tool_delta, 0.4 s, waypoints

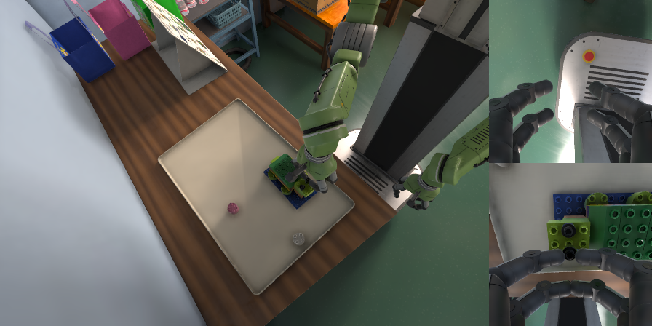R 80 667 266, 0 100 0, -60 0 80, 9, tips 19 -13 131, 18 13 131, -18 6 129, -18 -6 129. L 436 957 282, 0 100 0, -71 0 70, 40, tips 18 28 146, 18 -28 146, -18 -28 146, -18 28 146. Base. Camera 1516, -15 89 43, 99 17 0

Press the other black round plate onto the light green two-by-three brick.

R504499504500500500491t500506496i500488493m500493496r500507496 L500500500500500500501t500500500i500499500m500499500r500501500 B500500500
